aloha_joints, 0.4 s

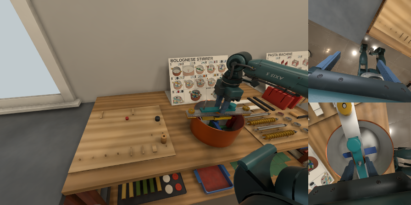R joints 127 88 -122 103 -87 96 125, 372 -481 141, -1 0 -100, -94 34 1, 33. L joints 130 64 -89 125 -53 109 -113, 291 248 310, 0 0 -100, 0 -100 0, 110. Torso joints 336. Base. Head -24 36. Camera 109 -36 479, 74 -33 -59, -41 -91 0
[2.273, 1.122, -1.560, 2.178, -0.928, 1.901, -1.973, 1.00, 2.225, 1.531, -2.123, 1.795, -1.522, 1.672, 2.180, 0.30, 0.336, 0.000, 0.000, 0.000, -0.419, 0.630]

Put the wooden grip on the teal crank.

[2.273, 1.122, -1.560, 2.177, -0.928, 1.901, -1.974, 1.00, 2.247, 1.521, -2.085, 1.784, -1.503, 1.729, 2.181, 0.30, 0.336, 0.000, 0.000, 0.000, -0.421, 0.630]
